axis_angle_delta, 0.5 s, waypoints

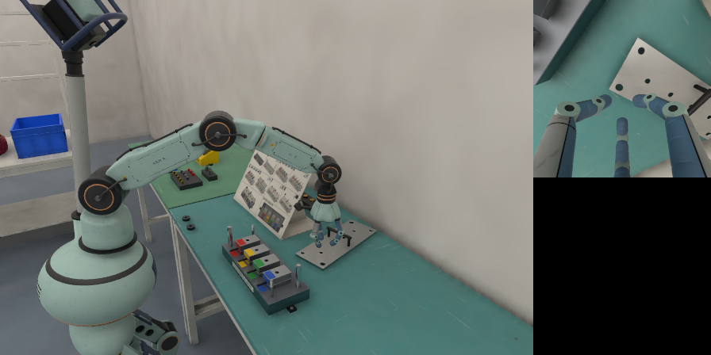R 579 -266 100, 0 -1 -100, 97 25 0, 36, tips 0 -26 147, 22 13 146, -22 13 147. Base. Camera -65 -1076 765, 43 81 -39, 88 -48 -2

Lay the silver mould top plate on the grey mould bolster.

position: 0.0 0.0 0.0; rotation: -0.29 -0.41 -0.86 0.1; gripper: 3.6; thumb: 0.0 0.0 0.0; index: 0.1 0.0 0.0; middle: 0.0 0.0 0.0
base: 6.1 3.8 0.1
